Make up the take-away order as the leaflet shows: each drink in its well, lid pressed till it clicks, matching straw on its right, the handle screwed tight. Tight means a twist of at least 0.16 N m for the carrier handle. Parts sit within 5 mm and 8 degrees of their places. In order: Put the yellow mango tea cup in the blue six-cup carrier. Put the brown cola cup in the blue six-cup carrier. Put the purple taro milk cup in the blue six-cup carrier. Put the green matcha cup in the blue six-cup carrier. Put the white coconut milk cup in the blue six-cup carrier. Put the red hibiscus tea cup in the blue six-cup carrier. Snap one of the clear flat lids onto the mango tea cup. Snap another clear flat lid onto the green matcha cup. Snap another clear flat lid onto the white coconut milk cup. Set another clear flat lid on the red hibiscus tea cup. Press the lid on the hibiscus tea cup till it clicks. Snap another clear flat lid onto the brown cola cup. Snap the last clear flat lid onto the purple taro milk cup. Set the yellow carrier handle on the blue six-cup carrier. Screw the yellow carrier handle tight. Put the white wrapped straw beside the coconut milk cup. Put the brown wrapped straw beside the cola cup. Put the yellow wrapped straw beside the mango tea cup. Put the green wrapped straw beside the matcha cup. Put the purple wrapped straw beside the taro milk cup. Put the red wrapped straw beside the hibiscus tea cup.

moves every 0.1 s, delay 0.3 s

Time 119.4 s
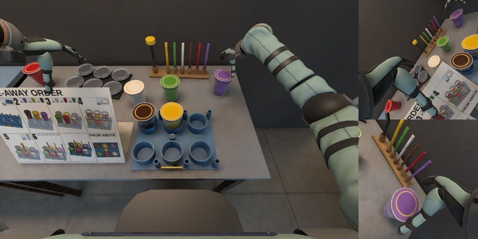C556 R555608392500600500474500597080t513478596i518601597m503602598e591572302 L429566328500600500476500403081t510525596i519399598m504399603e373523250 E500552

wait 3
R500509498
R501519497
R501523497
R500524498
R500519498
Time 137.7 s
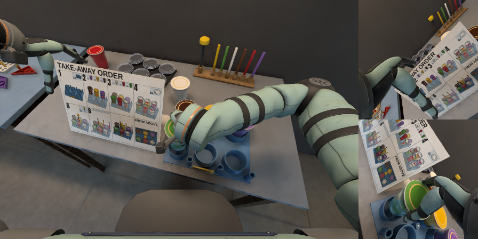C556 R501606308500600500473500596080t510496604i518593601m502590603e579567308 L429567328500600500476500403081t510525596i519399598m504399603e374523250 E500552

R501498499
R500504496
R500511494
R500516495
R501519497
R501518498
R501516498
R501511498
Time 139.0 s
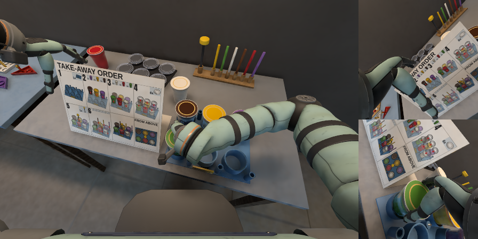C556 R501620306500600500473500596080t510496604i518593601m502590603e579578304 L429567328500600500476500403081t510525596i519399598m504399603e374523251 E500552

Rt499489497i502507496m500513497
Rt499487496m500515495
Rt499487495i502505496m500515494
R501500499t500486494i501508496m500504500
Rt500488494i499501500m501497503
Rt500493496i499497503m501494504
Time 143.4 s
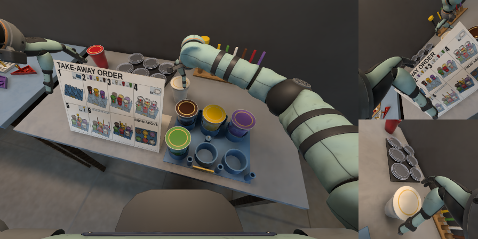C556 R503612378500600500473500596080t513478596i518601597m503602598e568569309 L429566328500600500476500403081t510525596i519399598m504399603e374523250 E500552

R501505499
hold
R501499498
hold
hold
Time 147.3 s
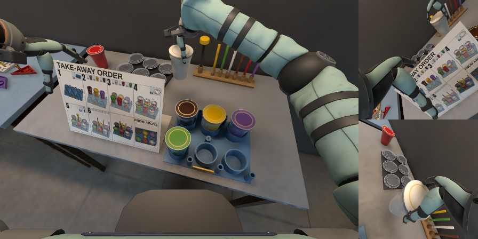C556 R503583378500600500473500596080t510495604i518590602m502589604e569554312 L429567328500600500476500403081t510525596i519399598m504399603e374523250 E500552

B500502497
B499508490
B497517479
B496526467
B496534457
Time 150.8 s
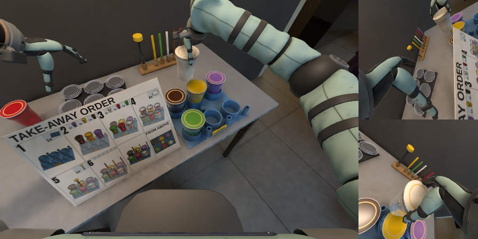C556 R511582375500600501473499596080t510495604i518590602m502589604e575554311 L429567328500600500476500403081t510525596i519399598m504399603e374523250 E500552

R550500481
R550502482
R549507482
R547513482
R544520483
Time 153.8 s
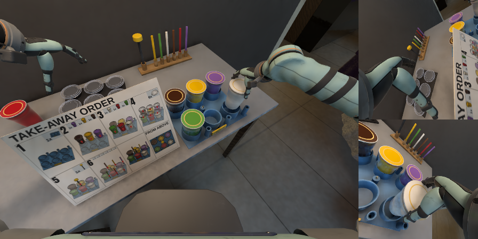C556 R562607356500600500472500596080t510495604i518590602m502589604e620567280 L429567328500600500476500403081t510525596i519399598m504399603e373523250 E500552

R500515499
R500510499
R500506499
R500502498
hold
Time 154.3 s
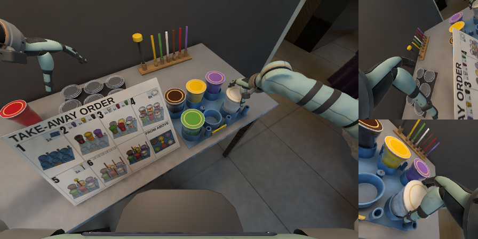C556 R561618356500600500472500596080t510495604i518590602m502589604e619573279 L429567328500600500476500403081t510525596i519399598m504399603e373523250 E500552

hold
hold
Rt499493499i501509496m500511498
Rt498487496i502508496m500515496
Rt498487496i502507496m500515496
R500500499t499487494i502513493m500511497
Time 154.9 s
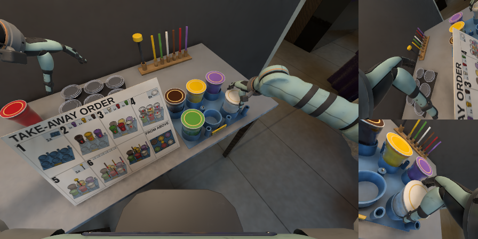C556 R561620356500600500472500596080t510495604i518590602m502589604e619574279 L429567328500600500476500403081t510525596i519399598m504399603e373523250 E500552

Rt500489494i500503500m501502501
Ri499497503m501497502
Rt501496497i499495504
Rt501499500m500497502
hold
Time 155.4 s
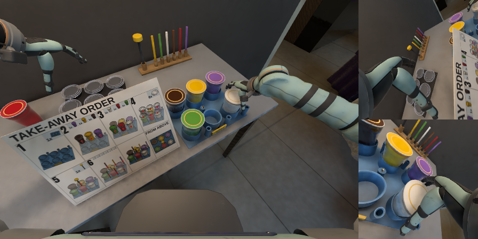C556 R561620356500600500472500596080t509475596i520602597m503604602e619574279 L429567328500600500476500403081t510525596i519399598m504399603e373523251 E500552

Ri500502500m500499501
Rt499497498
Ri500502499
R501496499 L499497500500499500500t502490505i498509504m500508500
R500485499 L493491503500496500500t503494502i499503500m500501497
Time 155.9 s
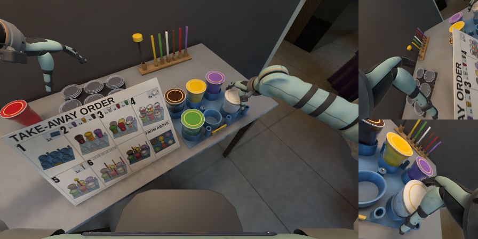C556 R561620356500600500472500596080t510479599i519601599m503601603e619574279 L429567328500600500476500403081t510525596i519399598m504399603e373523250 E500552

R501473498 L485486508500493500500t503499499i499498497m500497494
R504463492 L472494515500490500500t501503497i500493495m500495495
R506457485500501500500 L462506520501488500500i500494495
R508455479 L459515522501486501500
R510455474 L458519523500485501500
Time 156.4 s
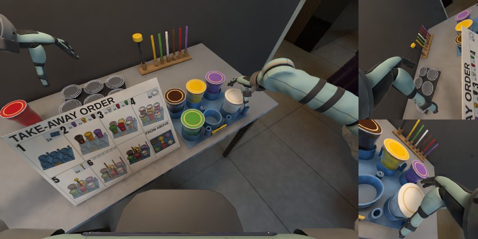C556 R562610355500600501472499596080t509476596i519602598m503601603e621568279 L422564332500600500486500401081t513521597i518403600m504399599e373523250 E500552

R512457472499501500500 L458521521500486501500
R513457472 L457523519501486501500
R513457472 L455524515501485501500
R512458472499501500500 L454524510501485501500
R511461474 L454524506501486501500
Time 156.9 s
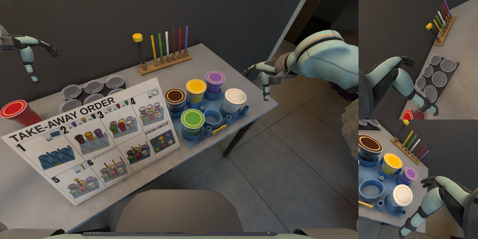C556 R568587342500600501474499597080t509476596i519602598m503601603e630551269 L399575345500600499512499401081t513523596i518399597m504399598e373526253 E500552

R509467478 L454523503501486500500
R507475484 L453523500501485500500
R505482489 L453524497501485501500
R503490494 L453524494500486501500
L453523492500486501500e500504503
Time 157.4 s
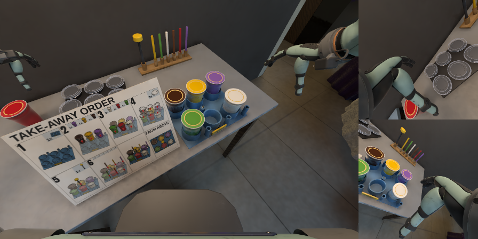C556 R573570330500600501475499597080t509476596i519602598m503601603e633537258 L376587349501600500536499407081t513523596i518399597m504399598e372529254 E500552

L454523489501486501500
L455521488501486501500
R501499498 L459520488500487501500
L464517489500488501500
L473512491500491501500
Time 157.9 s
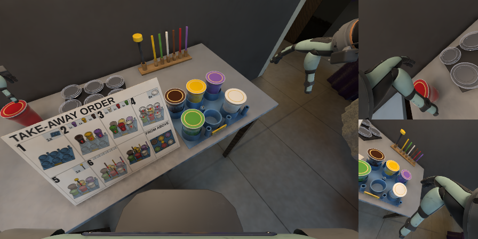C556 R574566328500600500475500597080t509476596i519602598m503601603e633534255 L348601344500600500561500421081t513523596i518399597m504399598e372533255 E500552

L482508493500494501500
L491503496
hold
hold
hold
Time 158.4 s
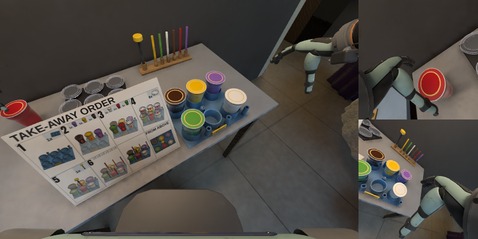C556 R574566328500600500475500597080t509476596i519602598m503601603e633533255 L335608340500600500572500431081t513523596i518399597m504399598e372536258 E500552

hold
hold
R501499499
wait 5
R501499499 L501505499
L501513498
L501518498
L501520498
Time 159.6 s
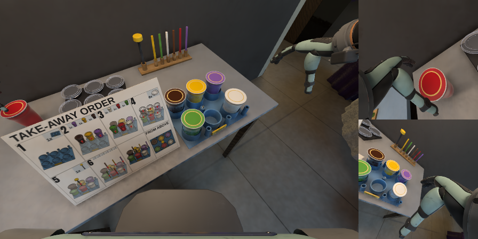C556 R574566328500600500475500597080t509476596i519602598m503601603e633533255 L335608340499600500572500431081t513523596i518399597m504399598e372536258 E500552

L501518499
L501516499
L501511499
L501507499
hold
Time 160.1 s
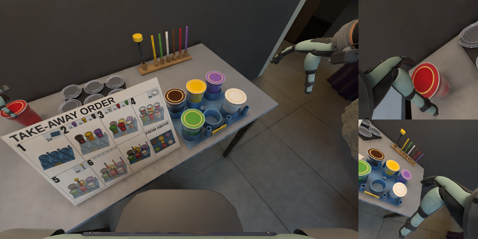C556 R574566328500600500475500597080t509476596i519602598m503601603e633533254 L335619340500600500572500431081t513523596i518399597m504399598e372541261 E500552

hold
hold
hold
hold
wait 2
Lt503501501i500506504m500509505
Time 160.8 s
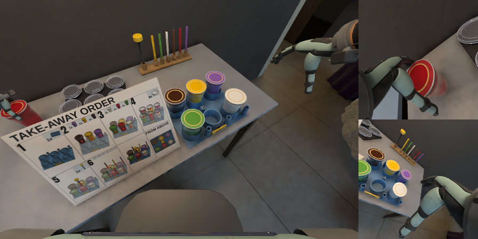C556 R574567328500600500475500597080t509476596i519602598m503601603e633533254 L335622340499600500572500431081t513523596i518399597m504399598e372542262 E500552

Lt504492505i500514505m499513504
Lt504487507i501514505m499514503
Lt496484506i500515504m500514502
Lt495486504i501515503m500511502
Lt493488502i500515502m500510502
L500498498t494488502i500515502m500511502
Lt493483502i500515501m500511501
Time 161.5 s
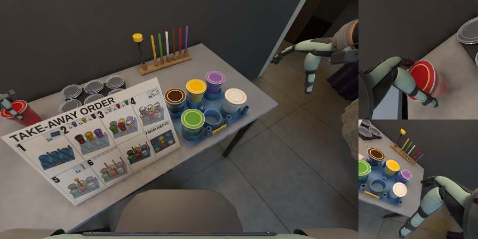C556 R574567328500600500475500597080t509476596i519602598m503601603e633533254 L335622340499600500572500431081t513512602i519413602m503415603e372542262 E500552

Lt495477503i499515501m500511501
Lt496477503
Lt500478503m500512501
hold
L501496499
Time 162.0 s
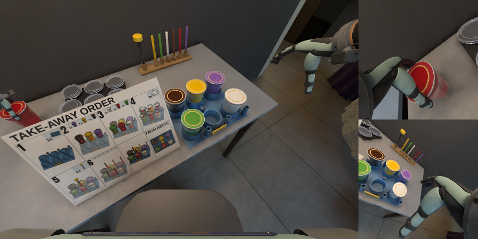C556 R574567328500600500475500597080t509476596i519602598m503601603e633533254 L335622340499600500572501431081t505510602i520416602m503416604e372542262 E500552

L501485499
L503472501501501499500
L518465506501503500500
L534465511500505500500
L543470515500506500500
L548477518500506500500e504492508
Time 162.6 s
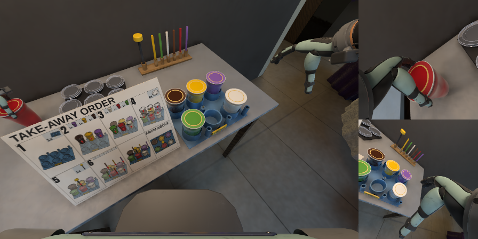C556 R574566328500600500475500597080t509476596i519602598m503601603e634533254 L337615340500600500571500430081t506508602i519414602m503414605e372538258 E500552

L550481520500506500500e505494512
L550482520500506500500e506496515
L549482519500506499500e507496517
L549482518500507499500
L549481518500507500500
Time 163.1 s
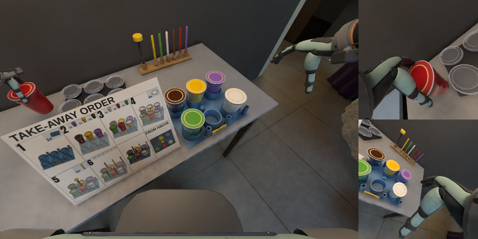C556 R574566328500600500475500597080t509476596i519602598m503601603e633533254 L360603350499600500563501422081t506508603i520413602m503413605e374534262 E500552

L550482518500506500500
L550482519500506500500
L549482519500506500500
L548482518501506500500
L549481517501506500500
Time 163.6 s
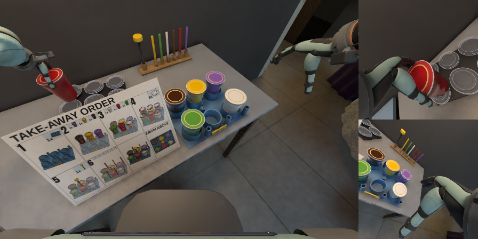C556 R574567328500600500475500597080t509476596i519602598m503601603e633533254 L384595360500600500554500416081t506508603i520413602m503413605e377533270 E500552

L550481514500507500500e521495526
L550482512500507499500e522493524
L551482509501506499500e523493523
L551481507501506500500e523494521
L551480504500506500500e525492520
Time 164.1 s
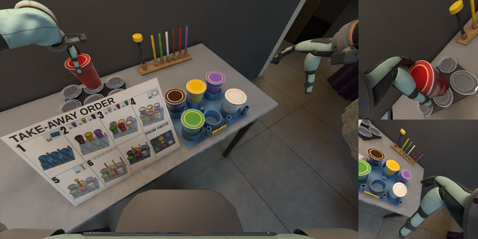C556 R574567328500600500475500597080t509476596i519602598m503601603e633533254 L411587370499600500544500410081t506508603i520413602m503413605e386531283 E500552

L551481500500506500500
L552481496500507500500
L552481494500507500500
L550481491501506500500
L550482488501506499500
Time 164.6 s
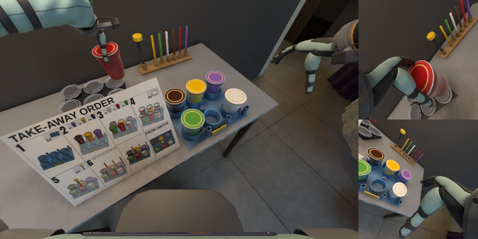C556 R574566328500600500475500597080t509476596i519602598m503601603e633533254 L439578374500600500534500406081t506508603i520413602m503413605e399527294 E500552

L550482485500506499500
L549482482500506500500
L548482481500506500500
L547482480500506500500
L547482480500507500500
